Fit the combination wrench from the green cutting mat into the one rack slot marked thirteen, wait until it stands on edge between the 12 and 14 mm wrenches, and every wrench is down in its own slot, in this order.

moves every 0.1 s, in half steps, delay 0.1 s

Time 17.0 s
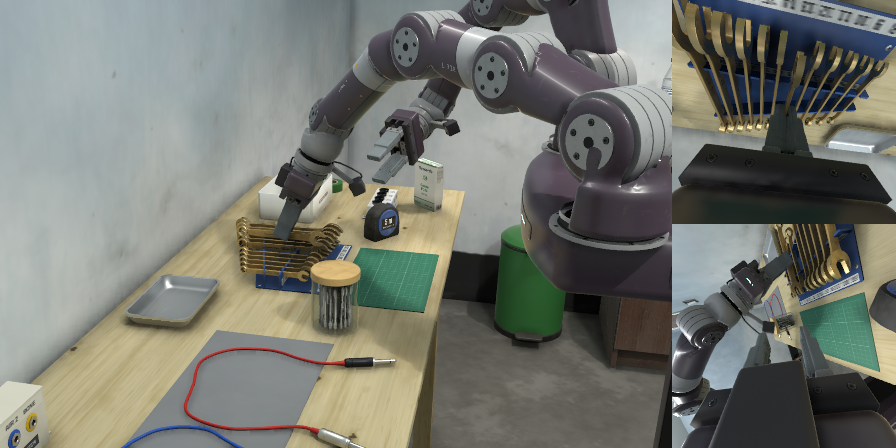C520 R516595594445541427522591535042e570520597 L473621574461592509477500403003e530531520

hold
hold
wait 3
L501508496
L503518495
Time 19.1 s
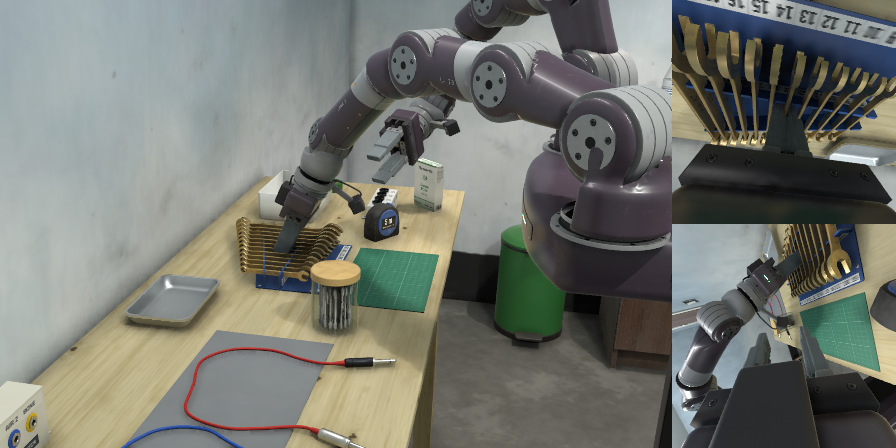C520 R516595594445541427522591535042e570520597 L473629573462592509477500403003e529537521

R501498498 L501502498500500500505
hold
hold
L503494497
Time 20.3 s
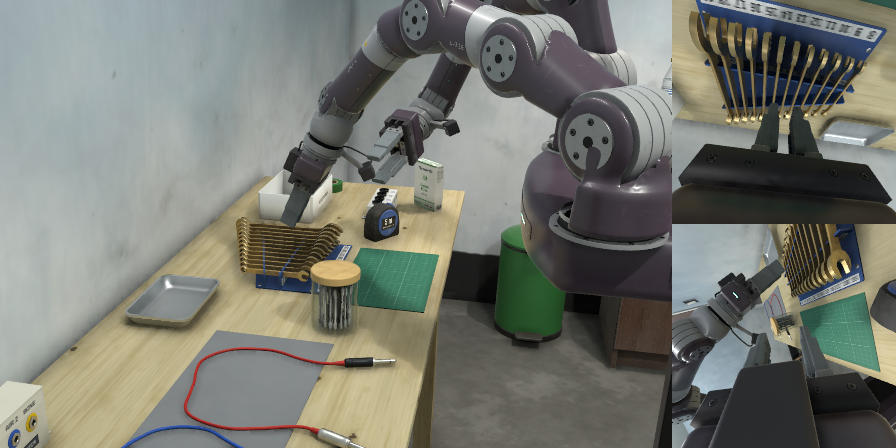C520 R516595594445541427522591535042e570520597 L478611572461592510477501403033e532522519

L511464495499498498513
L505486497
hold
hold
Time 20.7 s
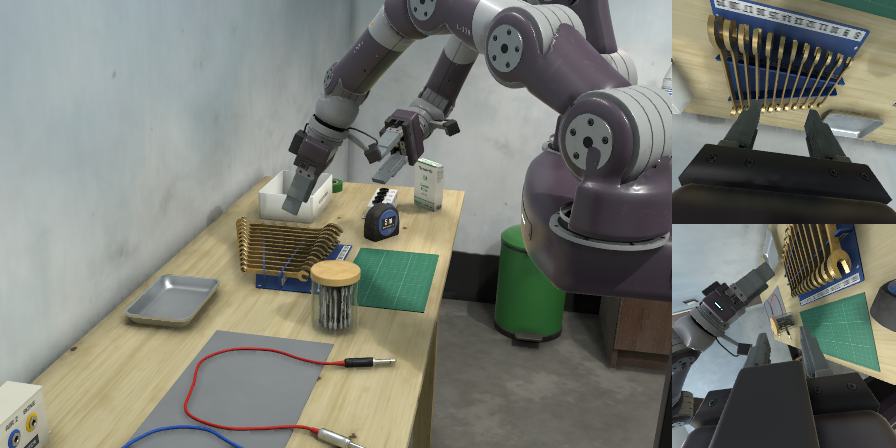C520 R516595594445541427522591535042e570520597 L480605572462592510478501403060e535515517

hold
hold
hold
hold
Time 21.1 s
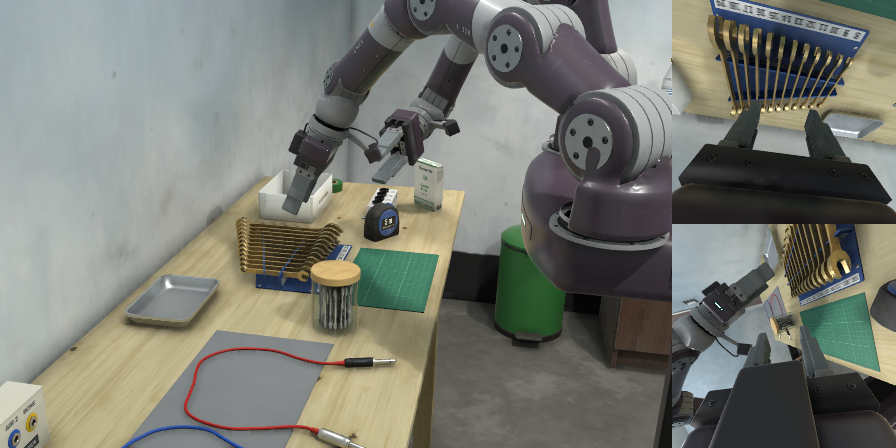C520 R516595594445541427522591535042e570520597 L480605572462592509478501403060e535515517

hold
hold
hold
hold
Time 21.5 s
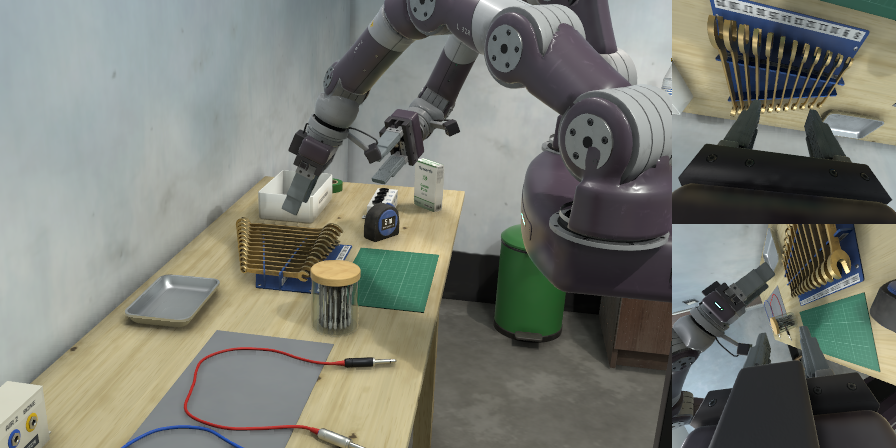C520 R516595594445541427522591535042e570520597 L480605572462592509478501403060e535515517

hold
hold
hold
hold
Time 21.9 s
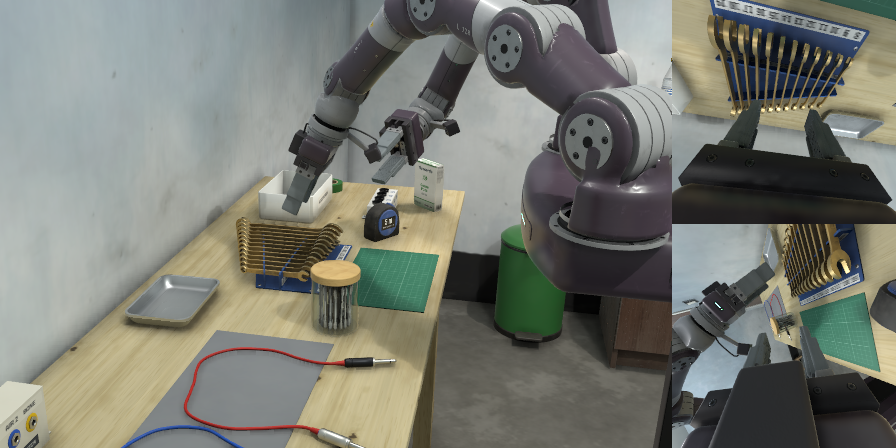C520 R516595594445541427522591535042e570520597 L480605572462592509478501403060e535515517

hold
hold
hold
hold
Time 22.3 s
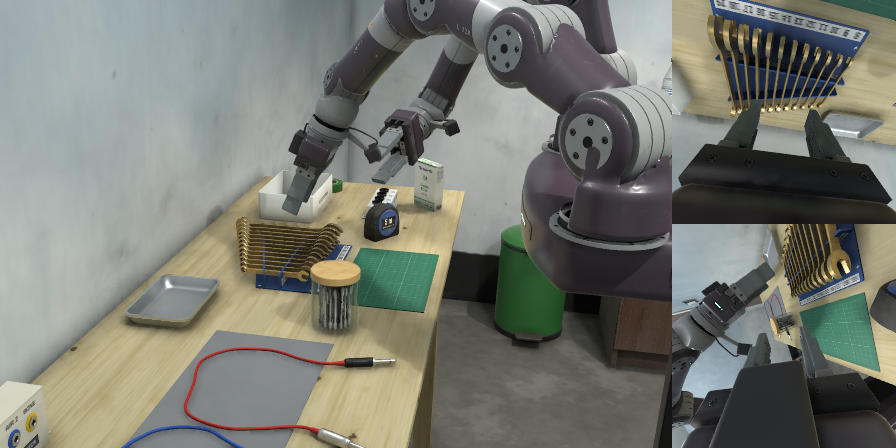C520 R516595594445541427522591535042e570520597 L480605572462592509478501403060e535515517

done
